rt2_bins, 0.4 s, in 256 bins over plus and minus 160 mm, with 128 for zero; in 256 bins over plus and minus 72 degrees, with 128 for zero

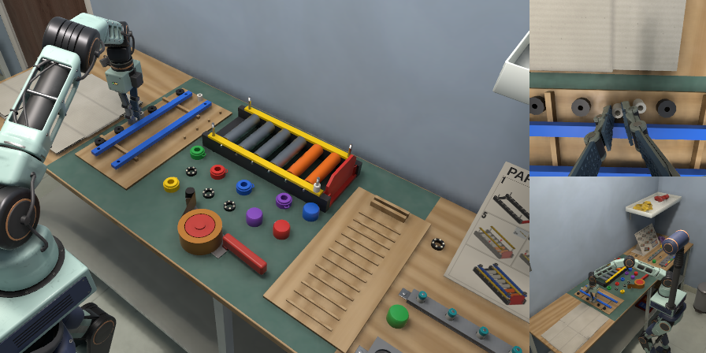R 576 354 37, 0 0 -100, 96 28 0, 16. Base. Camera -100 -663 924, 57 42 -70, 61 -79 2

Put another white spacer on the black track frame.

0 128 128 130 128 128 128 255 128 128 128
